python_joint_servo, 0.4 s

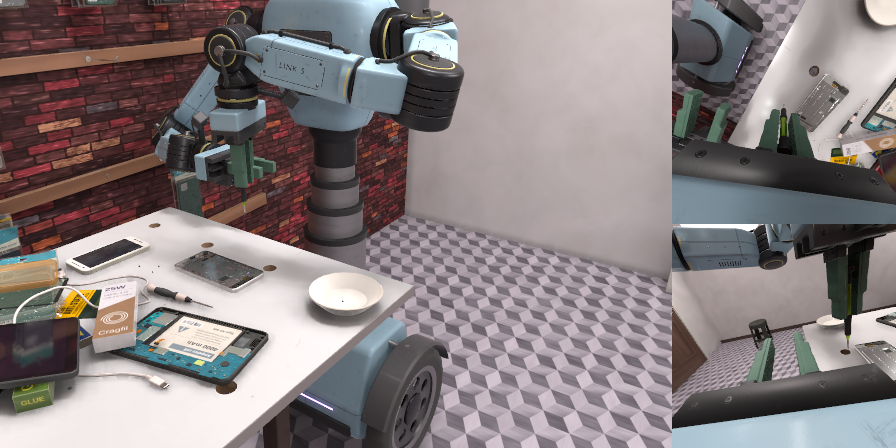R joints 27 31 -54 113 -66 36 -70, 325 69 119, -5 100 0, 100 5 -1, 28. L joints 80 32 -75 106 85 -102 3, 419 114 136, -1 0 -100, 94 34 -1, 14. Torso joints 193. Camera 1041 752 427, -75 -54 -39, -58 81 0
right.servo_j([0.470, 0.534, -0.944, 1.965, -1.149, 0.623, -1.215])
right.gripper.move(0.028)
left.servo_j([1.395, 0.554, -1.311, 1.853, 1.482, -1.775, 0.050])
left.gripper.move(0.014)
torso.move(0.193)

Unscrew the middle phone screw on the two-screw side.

right.servo_j([0.471, 0.534, -0.945, 1.965, -1.150, 0.622, -1.214])
right.gripper.move(0.029)
left.servo_j([1.400, 0.581, -1.306, 1.980, 1.516, -1.785, -0.730])
left.gripper.move(0.000)
